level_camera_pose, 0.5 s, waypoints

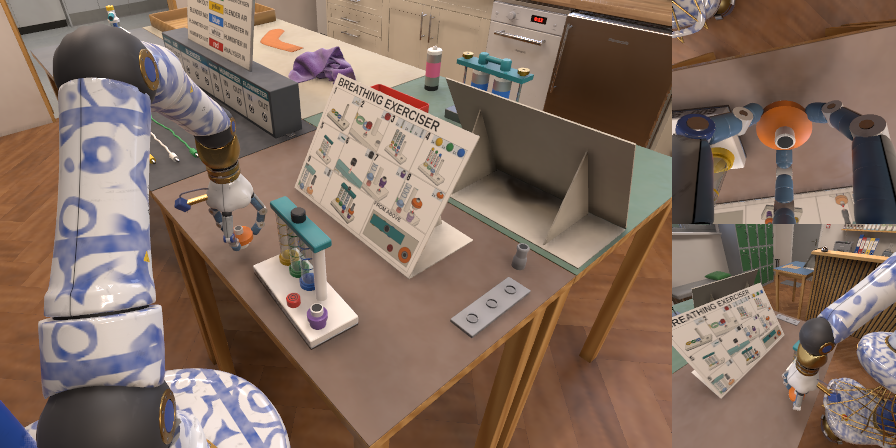R -221 602 749, 1 100 6, 4 -6 100, 48, tips 0 -31 146, 27 16 146, -28 17 146. Base. Camera 658, -2 61 79, 100 3 0
R445651437501600506504494600048t500500500i500500500m500500500 B500500500

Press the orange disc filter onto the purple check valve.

R440646410501600505504495600033t500514495i481489492m519489492
